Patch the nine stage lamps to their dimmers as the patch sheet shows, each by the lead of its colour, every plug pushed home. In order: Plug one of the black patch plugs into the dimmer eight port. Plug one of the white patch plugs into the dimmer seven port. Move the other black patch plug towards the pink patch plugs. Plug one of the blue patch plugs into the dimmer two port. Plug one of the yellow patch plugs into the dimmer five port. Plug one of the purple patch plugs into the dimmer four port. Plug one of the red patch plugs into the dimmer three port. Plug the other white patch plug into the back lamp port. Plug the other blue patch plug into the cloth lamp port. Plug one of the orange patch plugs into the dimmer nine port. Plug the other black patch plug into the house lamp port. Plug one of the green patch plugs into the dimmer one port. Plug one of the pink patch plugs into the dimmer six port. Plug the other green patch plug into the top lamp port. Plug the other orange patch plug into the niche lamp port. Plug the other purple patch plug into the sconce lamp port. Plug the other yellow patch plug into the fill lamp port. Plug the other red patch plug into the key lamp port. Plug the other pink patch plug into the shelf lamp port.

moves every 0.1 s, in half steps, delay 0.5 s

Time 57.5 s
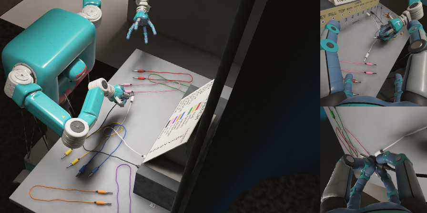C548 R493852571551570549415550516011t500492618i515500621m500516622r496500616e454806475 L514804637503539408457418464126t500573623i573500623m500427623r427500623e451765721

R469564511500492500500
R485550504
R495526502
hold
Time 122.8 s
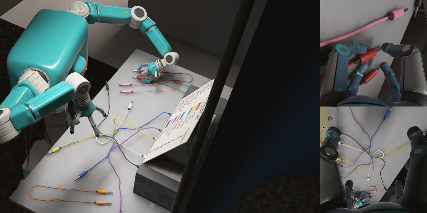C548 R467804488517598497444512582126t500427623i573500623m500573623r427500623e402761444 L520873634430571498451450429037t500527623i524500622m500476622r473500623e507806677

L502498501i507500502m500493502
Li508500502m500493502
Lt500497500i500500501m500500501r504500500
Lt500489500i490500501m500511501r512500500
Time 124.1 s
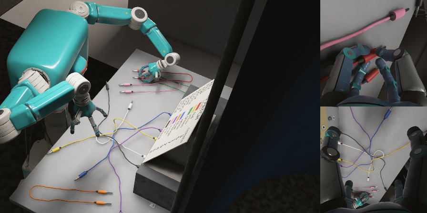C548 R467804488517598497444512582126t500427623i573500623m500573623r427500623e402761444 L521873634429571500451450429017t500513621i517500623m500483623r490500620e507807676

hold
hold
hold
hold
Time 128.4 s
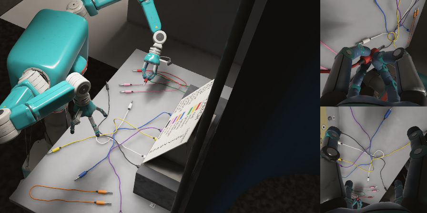C548 R467804488517598497444512582126t500427623i573500623m500573623r427500623e402761444 L526841597485569429560449439011t500508617i516500622m500484622r496500616e500761682

L512508448501444498500
L512510446501444498500e523512427
L514514443499444497500e524522419
L516520444499444497500
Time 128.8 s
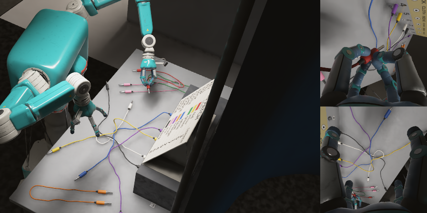C548 R467804488517598497444512582126t500427623i573500623m500573623r427500623e402761444 L529842586516568428580448469011t500508617i516500622m500484622r496500616e501759676

L518522443499444497500
L523526442501446498500
L525532441501452498500
L530540441498460499500
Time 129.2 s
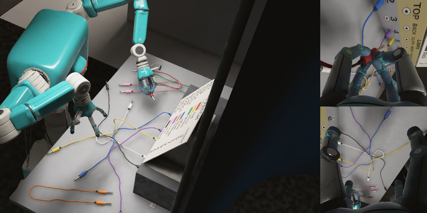C548 R467804488517598497444512582126t500427623i573500623m500573623r427500623e402761444 L532845575544567441585448504011t500508617i516500622m500484622r496500616e506761660

L536550446498478499500
L539552456
L532544470
L523530482
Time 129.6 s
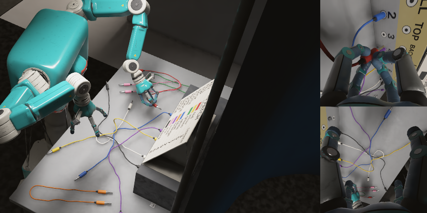C548 R467804488517598497444512582126t500427623i573500623m500573623r427500623e402761444 L538852562564567462577447536011t500508618i516500622m500484622r496500616e507769637

L512514492500500500500
L503502499
hold
hold
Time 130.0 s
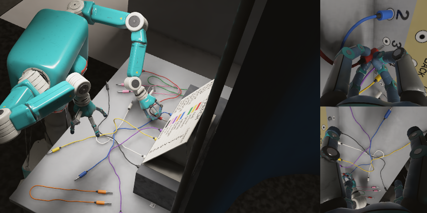C548 R467804488517598497444512582126t500427623i573500623m500573623r427500623e402761444 L546863553568567468573447544011t500508618i516500622m500484622r496500616e507782626

hold
hold
L499494502
hold
hold
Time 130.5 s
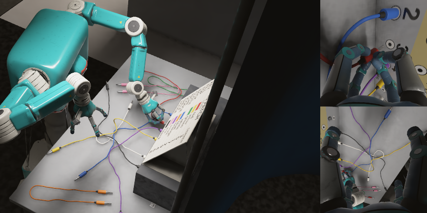C548 R467804488517598497444512582126t500427623i573500623m500573623r427500623e402761444 L547866552567567468573447544011t500508618i516500622m500484622r497500616e506784624

hold
hold
hold
hold
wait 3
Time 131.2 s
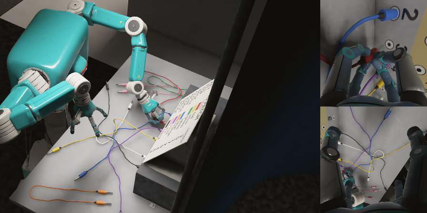C548 R467804488517598497444512582126t500427623i573500623m500573623r427500623e402761444 L547865552568567468573447544011t500508618i516500622m500484622r496500616e506784625

hold
hold
hold
hold
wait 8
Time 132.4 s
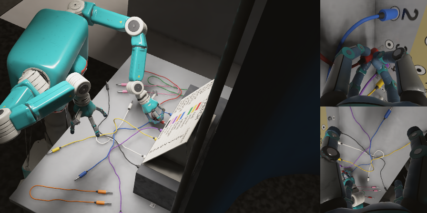C548 R467804488517598497444512582126t500427623i573500623m500573623r427500623e402761444 L547865552567567468573447544011t500508618i516500622m500484622r496500616e506784625

hold
hold
hold
hold
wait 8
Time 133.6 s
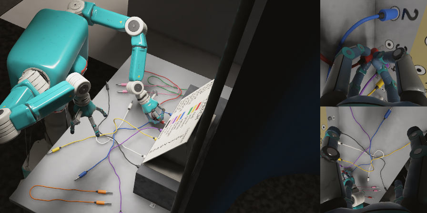C548 R467804488517598497444512582126t500427623i573500623m500573623r427500623e402761444 L547865552567567468573447544011t500508618i516500622m500484622r496500616e506784625

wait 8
L500494500500500496500
L499492502497498492500
L497492503497498492500
L499490502497498492500
L504492500
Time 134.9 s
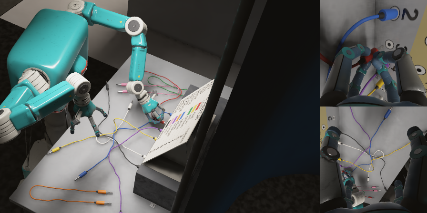C548 R467804488517598497444512582126t500427623i573500623m500573623r427500623e402761444 L547865552568567468573447544011t500508618i516500622m500484622r496500616e506784625

L508496497
L508496497
L506496496
L506496496e497498492
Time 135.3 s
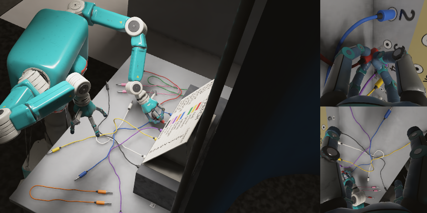C548 R467804488517598497444512582126t500427623i573500623m500573623r427500623e402761444 L547864552571563468570445546011t500508618i516500622m500484622r496500616e507785625

L506496496
L503496497
hold
hold
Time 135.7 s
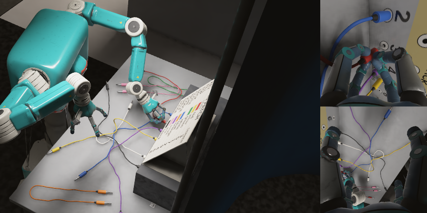C548 R467804488517598497444512582126t500427623i573500623m500573623r427500623e402761444 L549864552572562468569444546011t500508618i516500622m500484622r496500616e506785624

hold
hold
hold
hold
